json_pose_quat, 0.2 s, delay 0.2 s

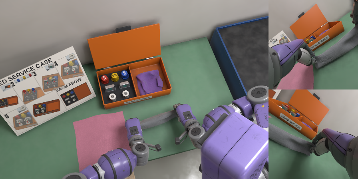R 409 -72 50, 32 -5 -95, 94 -13 32, 2, tips 17 46 121, 21 71 126, 6 56 124, -11 43 56. L 434 139 47, 33 -5 -94, -93 13 -33, 0, tips 16 -40 125, 20 -54 126, 4 -50 126, -13 -47 122. Base. Camera 69 255 1300, 39 -13 -91, -38 -93 -3
{"right": {"position": [0.409, -0.072, 0.050], "rotation": [0.124, 0.743, 0.649, 0.106], "gripper": 0.002, "thumb": [0.017, 0.046, 0.121], "index": [0.021, 0.071, 0.126], "middle": [0.006, 0.056, 0.124], "ring": [-0.011, 0.043, 0.056]}, "left": {"position": [0.434, 0.139, 0.047], "rotation": [0.109, -0.647, 0.744, -0.128], "gripper": 0.000, "thumb": [0.016, -0.040, 0.125], "index": [0.020, -0.054, 0.126], "middle": [0.004, -0.050, 0.126], "ring": [-0.013, -0.047, 0.122]}, "base": [0.000, 0.000, 0.000]}

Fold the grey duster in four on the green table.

{"right": {"position": [0.423, -0.074, 0.031], "rotation": [0.055, 0.751, 0.656, 0.047], "gripper": 0.000, "thumb": [0.016, 0.052, 0.119], "middle": [0.006, 0.050, 0.121]}, "left": {"position": [0.448, 0.137, 0.029], "rotation": [0.051, -0.654, 0.752, -0.059], "thumb": [0.016, -0.057, 0.118], "index": [0.020, -0.046, 0.122], "middle": [0.005, -0.043, 0.123]}}
